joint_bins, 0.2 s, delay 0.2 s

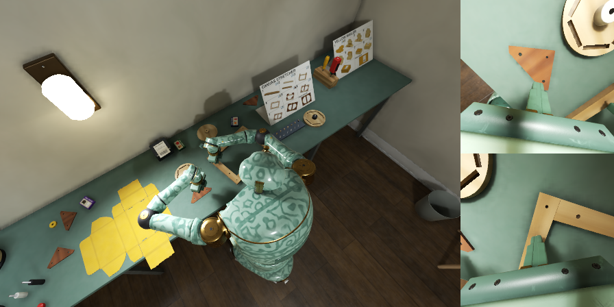R joints 91 6 -84 77 -141 112 -10, 536 18 826, 0 0 -100, 68 -73 0, 0. L joints 98 50 -91 128 -130 107 86, 415 189 855, 0 0 -100, 68 -74 -1, 0. Torso joints 220. Base. Camera -107 198 1999, 47 -21 -86, -53 -84 -9

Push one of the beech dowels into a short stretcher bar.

126 128 127 126 127 125 128 1 128 128 128 128 128 128 128 0 128 128 128 128
